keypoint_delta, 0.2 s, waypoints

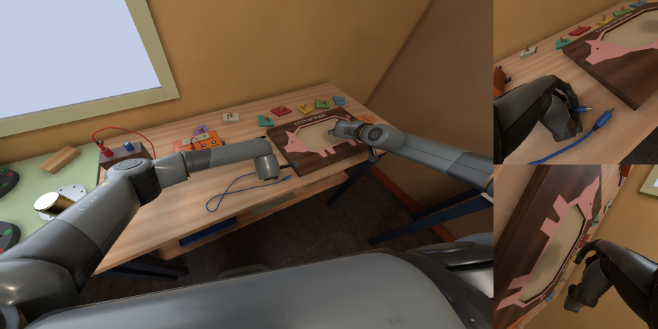R 432 484 559, 49 40 77, -87 28 41, 28, tips 17 16 108, 27 77 109, 6 44 75, -13 40 66. L 123 602 399, 33 94 -1, 20 -8 -98, 0, tips 17 -33 107, 25 -56 108, 6 -44 66, -13 -42 58. Base. Head -9 53. Camera 601, 0 80 60, 100 0 0

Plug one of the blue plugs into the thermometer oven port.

R500500500504499499496501502t500500500i500500500m500499500r500500499 L494488504498500504500499495t501494498i500507496m500499499r500499499 B500500500
